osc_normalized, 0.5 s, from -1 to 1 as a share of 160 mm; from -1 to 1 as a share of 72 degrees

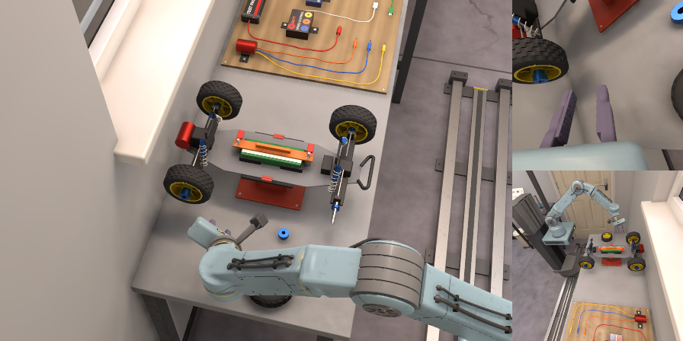R 702 -132 120, 23 -73 -64, -85 16 -50, 28. Base. Camera 473 459 1301, 14 -54 -83, -97 -23 -2

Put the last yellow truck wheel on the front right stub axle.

[-0.527, 0.051, -0.051, 0.123, 0.311, 0.390, 0.22, 0.000, 0.000, 0.000]
